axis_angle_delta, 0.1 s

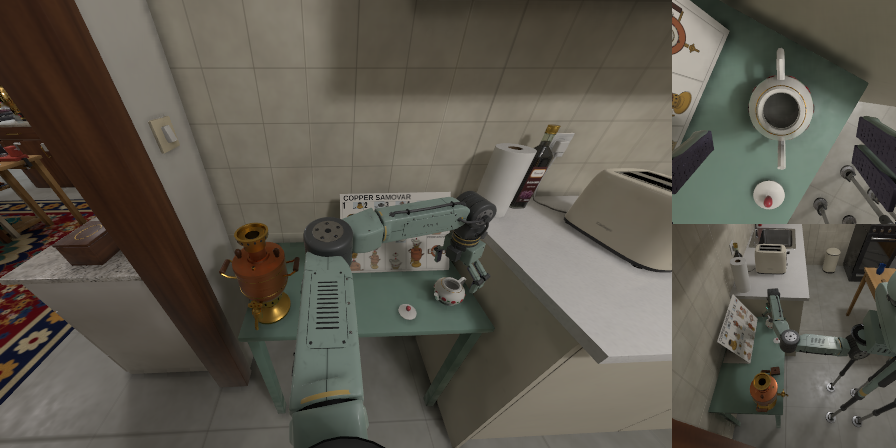R 761 -298 131, 10 -15 -98, -81 -59 1, 120. Base. Camera 244 10 647, 82 9 -57, 11 -99 0

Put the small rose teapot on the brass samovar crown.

position: 0.2 0.0 -0.6; rotation: -0.57 -0.63 0.53 0.5
base: 0.0 0.0 0.0
